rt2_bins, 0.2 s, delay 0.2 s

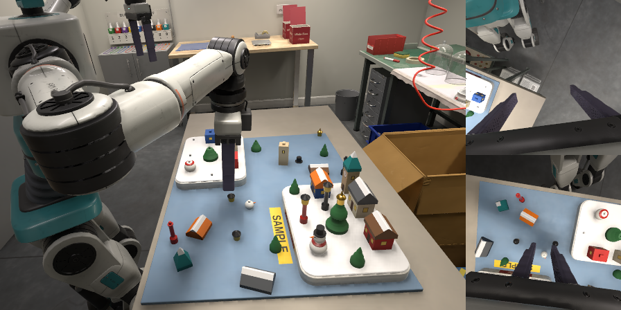R 305 -398 102, -5 4 -100, 54 84 1, 36. L 373 235 264, 0 0 -100, 0 100 0, 128. Base. Camera 42 -856 473, 45 74 -51, 83 -55 -6

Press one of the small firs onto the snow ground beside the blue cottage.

0 130 92 124 127 127 128 183 128 128 128 128 128 128 0 128 128 128
